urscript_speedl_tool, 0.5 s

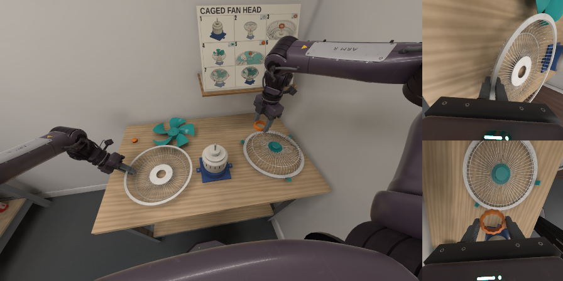R 218 417 454, 0 100 0, 39 0 -92, 57. L -377 603 326, 58 82 -1, 82 -58 -1, 10. Base. Head -10 49. Camera 631, 0 76 66, 100 0 0

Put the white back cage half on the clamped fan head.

speedl(in_tool([-0.002, 0.000, 0.002, 0.00, 0.00, 0.00]), a=5) # right
rq_move(146) # right
speedl(in_tool([0.001, 0.036, -0.047, 0.00, 0.00, 0.00]), a=5) # left
rq_move(255) # left
set_base([0.000, 0.000, 0.000])
set_head([0.00, 0.00])
